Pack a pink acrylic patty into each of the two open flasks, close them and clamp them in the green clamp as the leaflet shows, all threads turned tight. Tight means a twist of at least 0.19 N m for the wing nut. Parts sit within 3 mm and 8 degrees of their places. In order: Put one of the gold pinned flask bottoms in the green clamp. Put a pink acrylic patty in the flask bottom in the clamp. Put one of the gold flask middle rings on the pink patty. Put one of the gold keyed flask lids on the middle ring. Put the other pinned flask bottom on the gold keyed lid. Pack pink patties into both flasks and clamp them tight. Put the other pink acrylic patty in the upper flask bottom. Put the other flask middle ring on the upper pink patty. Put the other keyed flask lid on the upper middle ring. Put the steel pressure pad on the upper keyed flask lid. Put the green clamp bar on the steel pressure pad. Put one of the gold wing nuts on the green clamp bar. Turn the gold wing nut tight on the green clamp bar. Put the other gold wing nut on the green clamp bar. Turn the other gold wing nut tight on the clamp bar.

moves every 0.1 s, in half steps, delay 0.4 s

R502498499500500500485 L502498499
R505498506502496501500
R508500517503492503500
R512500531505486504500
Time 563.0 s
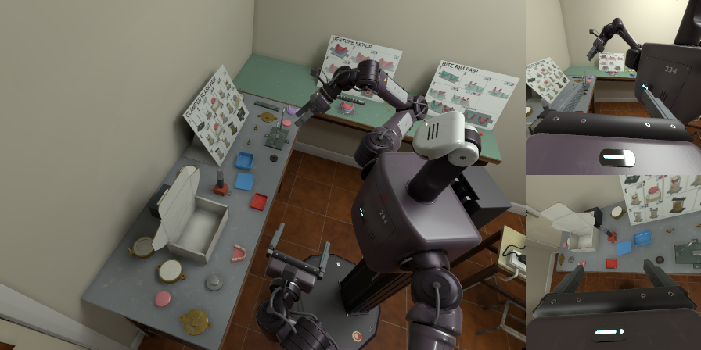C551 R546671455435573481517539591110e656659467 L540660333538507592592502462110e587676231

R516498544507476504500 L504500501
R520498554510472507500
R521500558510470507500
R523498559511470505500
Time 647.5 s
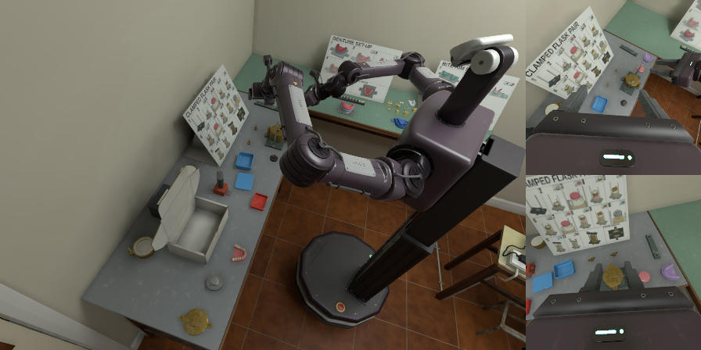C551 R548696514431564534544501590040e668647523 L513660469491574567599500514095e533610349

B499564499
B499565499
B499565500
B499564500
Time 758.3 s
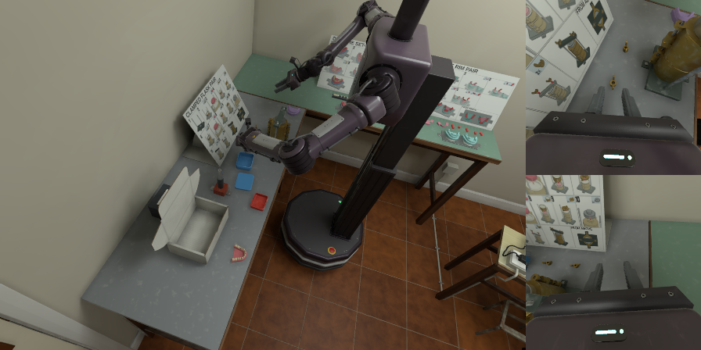C551 R535718571425565512516500599038e637633608 L504745497502571571600500497031e540655395

R502498499
hold
L502502501
L503512511
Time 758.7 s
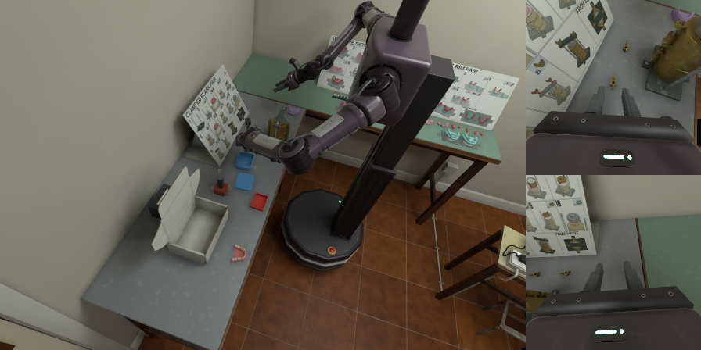C551 R535720574426564519525501597038e636633608 L504745497502571571600500497031e540655395

L504522524502498501500
L503532534
L502538538
L501532534
L502524523
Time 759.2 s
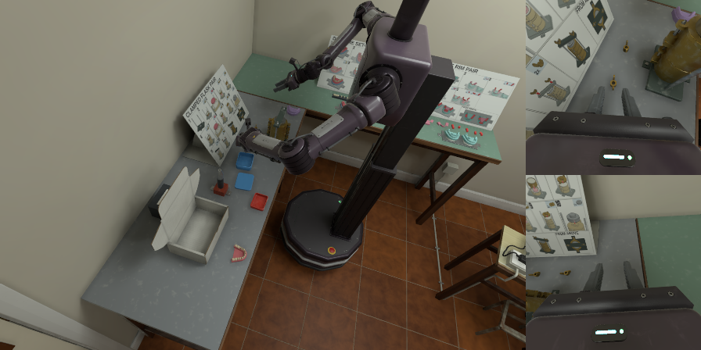C551 R535720574426564519525500597038e636633608 L504747499502571571600500497031e540657397

L502510509499498502500
L502502501
hold
L501498498500500500469
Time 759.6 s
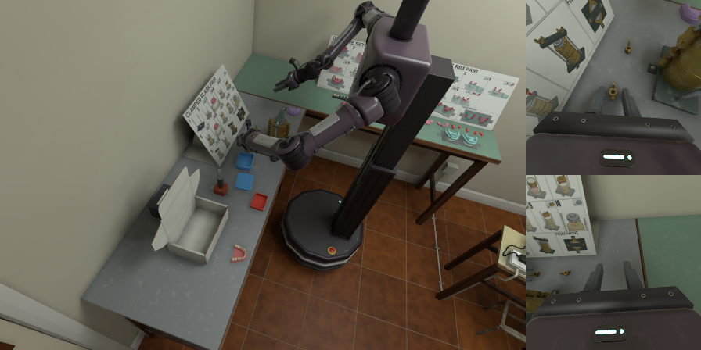C551 R535720574426564519525500597038e636633608 L504754506502570571600500498031e539661405

hold
hold
hold
hold
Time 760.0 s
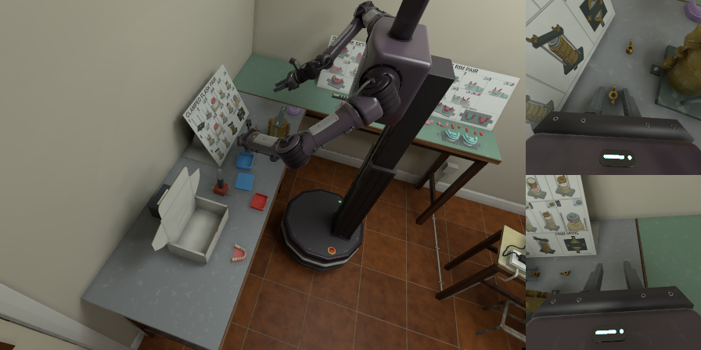C551 R535719574426564519525500597038e636633608 L504755507501570571600500499031e540663406

hold
hold
hold
hold
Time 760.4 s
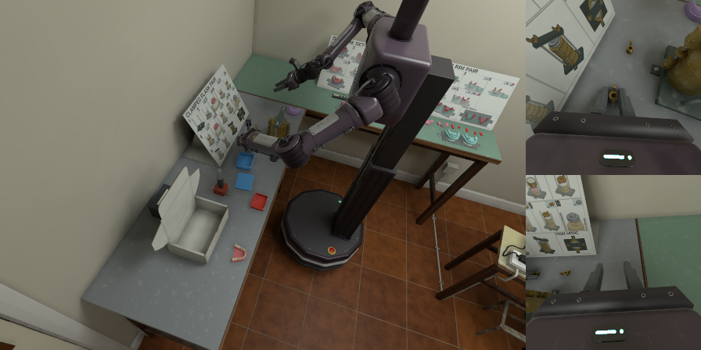C551 R535720574426564519525500597038e636633608 L504755507501571571600500499015e539662406

hold
L501498496
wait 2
L502498499
hold
L502496499
L502482499
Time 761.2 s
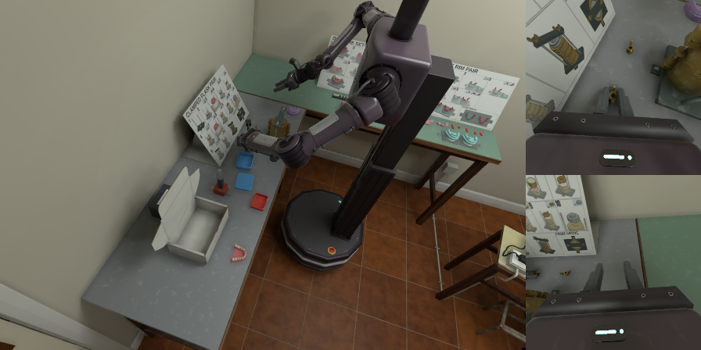C551 R535720574426564519525500597038e636633608 L504755507501570571600500498015e539662406

L503462497
L516442494500504500500
L534426489500508500500
L548418485500512500500
L557418483501516498500
L561418482501516498500
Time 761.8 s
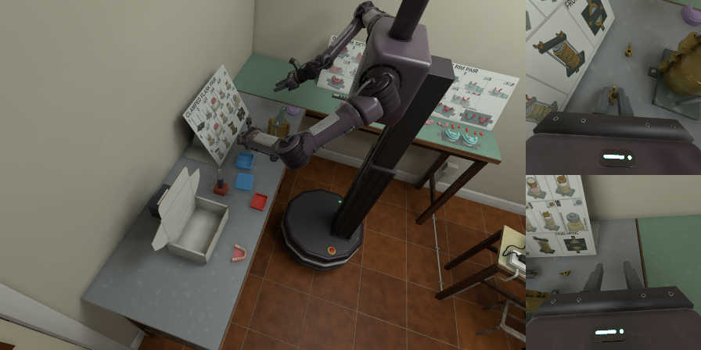C551 R535720574426564519525501597038e636633608 L505750507501571571600500498015e539659402

L561420482501516498500
L561418484500516500500
L559422484500514500500
L553432484501512498500
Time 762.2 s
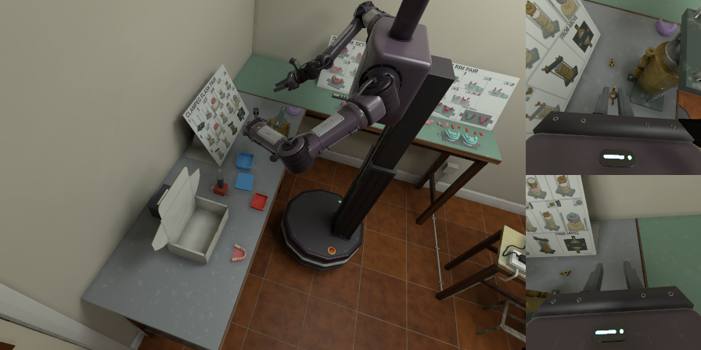C551 R535720574426564519525500597038e636633608 L513734504506571570600501490015e539653393

L543446487501512498500
L534472491500510500500
L523494494
L511512497
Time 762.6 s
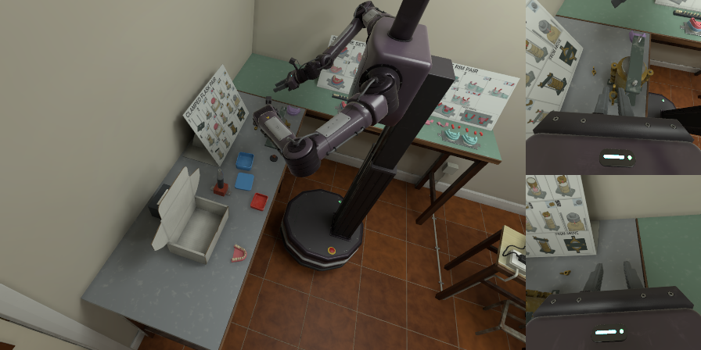C551 R535720574426564519525500597038e636633608 L526716500514571569598501480015e541645384

L504522499
L502516499502502501500
hold
L502498499500500500500
